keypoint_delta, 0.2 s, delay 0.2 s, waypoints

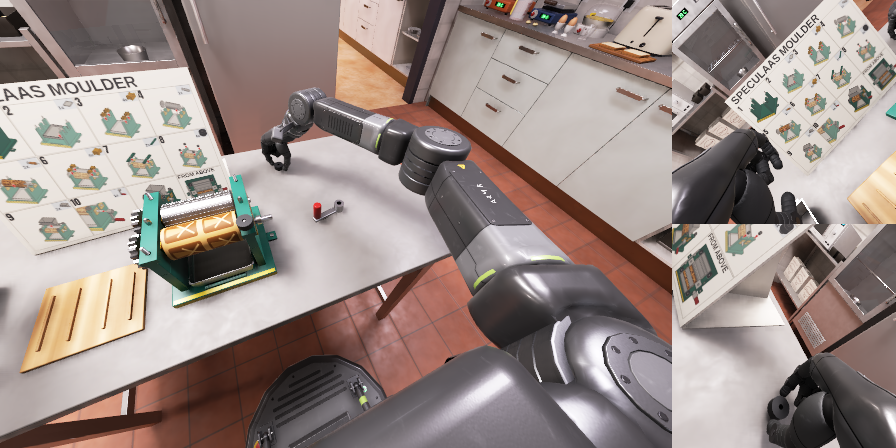R -147 447 553, 0 100 -1, -89 0 45, 18, tips 15 24 124, 16 70 125, 6 43 74, -10 40 66, -21 39 60. L -562 252 158, 0 100 0, 22 0 -97, 17, tips 17 -24 106, 17 -69 107, 6 -44 74, -10 -40 66, -21 -40 59. Base. Camera 1266, 5 80 60, 100 -6 0

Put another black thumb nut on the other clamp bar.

R499500499498500504506500500t500503501i499498500m500500500r500500500l500500500 L500500499500501496498501505t500501501i500499501m500500500r500500500l499500499 B500500499
